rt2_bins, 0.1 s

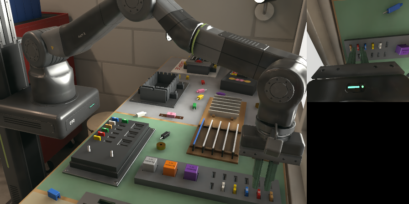R 759 -252 54, -1 0 -100, -100 -3 1, 13. Base. Camera 697 -773 466, -29 85 -43, 95 33 0

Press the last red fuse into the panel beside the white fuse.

0 128 128 127 128 128 128 226 128 128 128
